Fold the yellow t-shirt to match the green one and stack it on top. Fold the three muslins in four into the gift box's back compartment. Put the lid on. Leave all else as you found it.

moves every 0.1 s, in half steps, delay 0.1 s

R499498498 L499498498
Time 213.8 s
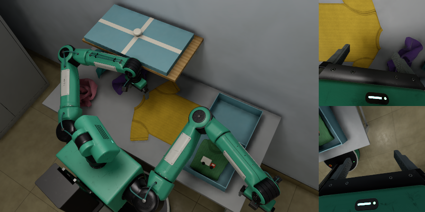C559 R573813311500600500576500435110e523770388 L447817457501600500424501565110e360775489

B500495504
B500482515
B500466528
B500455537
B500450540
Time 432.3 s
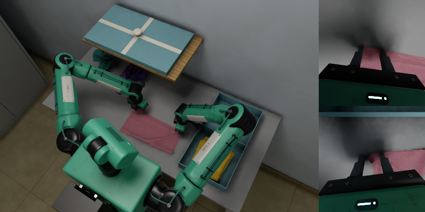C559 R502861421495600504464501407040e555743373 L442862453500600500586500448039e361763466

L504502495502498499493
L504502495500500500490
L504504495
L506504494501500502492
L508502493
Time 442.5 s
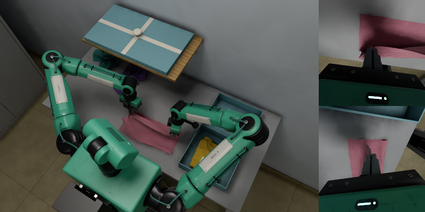C559 R491838403484598487479483404002e564739361 L434835436490598484586500449002e352753462

R483482466491498505500 L478480462491500505500e494490494
R479486464491498505500 L477482460491500505500
R480486461491500505500 L476484459491500505500
R480488461491500505500 L476486459492500507500
R478490462491500505500e502500499 L475488457492500507500
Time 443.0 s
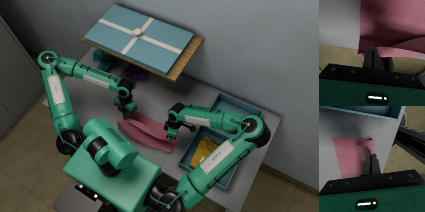C559 R486834394480596479480475405002e565738359 L428831426486596476586500449002e349752460

R478492462493500504500e498498501 L477490460493500504500
R484494468495500503500 L481494467493500504500
R489496477495498503500 L485496474495500503500
R495498487
L499498494
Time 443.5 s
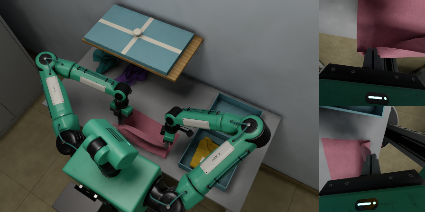C559 R482832386477594474482470406002e565738359 L422829418483594471586500449002e346752459

hold
hold
hold
hold
hold
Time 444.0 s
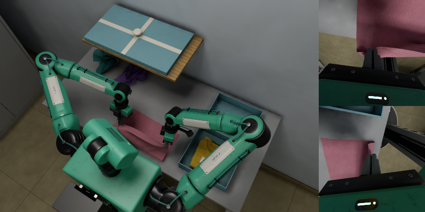C559 R482832386477594474482469407002e565738359 L422829417482594471586500449002e346752459

hold
hold
hold
hold
hold
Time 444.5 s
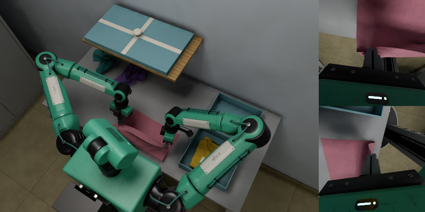C559 R482832386477594474482469407002e565738359 L422829417482594471586500449002e346752459

hold
hold
hold
hold
hold
R501500502 L504500507
